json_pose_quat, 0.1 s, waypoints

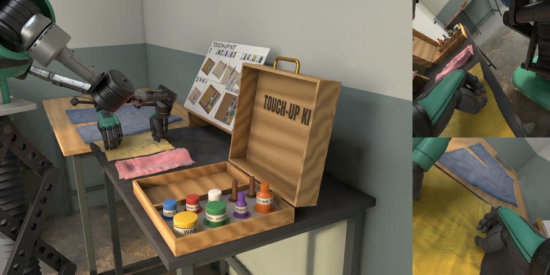R 537 -99 14, 1 1 -100, 43 90 2, 13, tips 15 33 123, 21 61 125, 4 61 125, -12 61 122, -28 63 109. L 361 -14 14, -1 -3 -100, 39 92 -3, 7, tips 15 -38 122, 21 -59 124, 4 -61 124, -13 -60 122, -28 -62 109. Base. Camera -451 -1261 509, 70 64 -31, 66 -75 -3
{"right": {"position": [0.537, -0.099, 0.014], "rotation": [0.001, 0.221, 0.975, 0.008], "gripper": 0.013, "thumb": [0.015, 0.033, 0.123], "index": [0.021, 0.061, 0.125], "middle": [0.004, 0.061, 0.125], "ring": [-0.012, 0.061, 0.122], "little": [-0.028, 0.063, 0.109]}, "left": {"position": [0.361, -0.014, 0.014], "rotation": [0.002, -0.199, -0.980, 0.013], "gripper": 0.007, "thumb": [0.015, -0.038, 0.122], "index": [0.021, -0.059, 0.124], "middle": [0.004, -0.061, 0.124], "ring": [-0.013, -0.060, 0.122], "little": [-0.028, -0.062, 0.109]}, "base": [0.000, 0.000, 0.000]}

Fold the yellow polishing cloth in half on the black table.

{"right": {"position": [0.537, -0.100, 0.012], "rotation": [0.001, 0.221, 0.975, 0.006], "gripper": 0.000, "thumb": [0.018, 0.055, 0.115], "index": [0.020, 0.048, 0.120], "middle": [0.004, 0.054, 0.122], "ring": [-0.012, 0.056, 0.122], "little": [-0.028, 0.058, 0.109]}, "left": {"position": [0.361, -0.015, 0.010], "rotation": [0.001, -0.199, -0.980, 0.012], "gripper": 0.014, "thumb": [0.015, -0.032, 0.124], "index": [0.021, -0.062, 0.125], "middle": [0.004, -0.061, 0.125], "ring": [-0.013, -0.062, 0.122], "little": [-0.027, -0.064, 0.109]}}
